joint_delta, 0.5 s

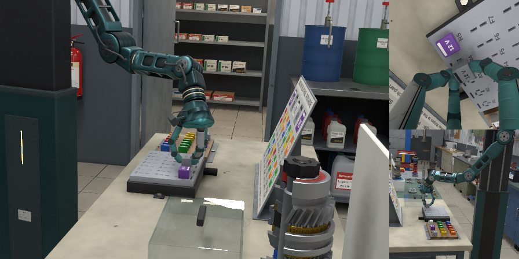R joints 106 31 59 -25 -57 -139, -101 -496 83, -1 0 -100, 75 66 -1, 14, tips 0 -5 152, 30 18 151, -5 3 151. Torso joints 812. Base. Camera -1278 -896 480, 92 31 -25, 33 -94 5

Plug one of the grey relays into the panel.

R496505463478525529522t500534472i457475470m537479458 B500500500
